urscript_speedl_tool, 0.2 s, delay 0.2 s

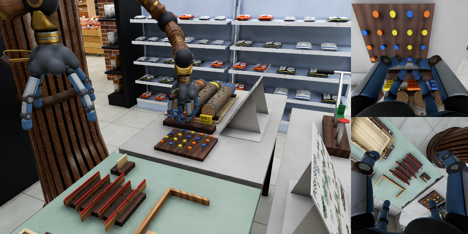R -324 283 704, 0 100 0, 48 0 87, 195, tips 0 -110 179, 109 0 179, 0 109 179, -109 0 179. L 28 525 1141, 0 100 0, -95 0 -31, 28, tips 0 24 179, 24 0 178, 0 -24 179, -25 0 179. Base. Camera 621, -1 41 91, 100 2 0

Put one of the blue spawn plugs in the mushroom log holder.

speedl(in_tool([0.003, 0.001, -0.002, 0.00, 0.00, 0.00]), a=5) # right
rq_move(0) # right
set_thumb([0.000, 0.000, 0.000]) # right
set_index([0.000, 0.000, 0.000]) # right
set_middle([0.000, 0.000, 0.000]) # right
set_ring([0.000, 0.000, 0.000]) # right
speedl(in_tool([-0.005, 0.001, 0.022, 0.00, 0.00, 0.00]), a=5) # left
rq_move(218) # left
set_thumb([0.000, 0.000, 0.000]) # left
set_index([0.000, 0.000, 0.000]) # left
set_middle([0.000, 0.000, 0.000]) # left
set_ring([0.000, 0.000, 0.000]) # left
set_base([0.000, 0.000, 0.00])
